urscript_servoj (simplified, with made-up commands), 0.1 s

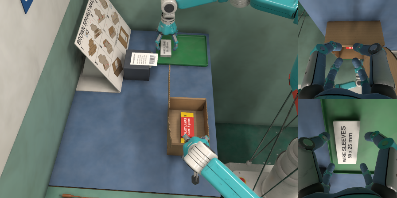R joints 82 51 -95 42 111 -74 -132, 607 -436 824, 1 1 -100, -73 68 0, 88, tips 0 -51 123, 51 0 123, 0 51 123, -50 0 123. L joints 67 59 -64 95 114 -58 -97, 493 153 884, -1 -64 -77, 71 53 -46, 34, tips 0 24 123, 24 0 123, 0 -23 123, -23 0 123. Torso joints 381. Base. Camera 603 736 1821, 5 -64 -77, -100 -7 0
right: servoj([1.4378, 0.8897, -1.6646, 0.7303, 1.9292, -1.2876, -2.3125])
right: rq_move(77)
right: set_thumb([0.000, -0.051, 0.123])
right: set_index([0.051, 0.000, 0.123])
right: set_middle([0.000, 0.051, 0.123])
right: set_ring([-0.050, 0.000, 0.123])
left: servoj([1.1646, 1.0338, -1.1173, 1.6545, 1.9849, -1.0207, -1.6932])
left: rq_move(187)
left: set_thumb([0.000, 0.024, 0.123])
left: set_index([0.024, 0.000, 0.123])
left: set_middle([0.000, -0.023, 0.123])
left: set_ring([-0.023, 0.000, 0.123])
set_torso([0.381])
set_base([0.000, 0.000, 0.0000])

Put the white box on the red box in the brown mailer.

right: servoj([1.4107, 0.8719, -1.6571, 0.7126, 1.9216, -1.2662, -2.3182])
right: set_ring([-0.051, 0.000, 0.123])
left: set_ring([-0.024, 0.000, 0.123])
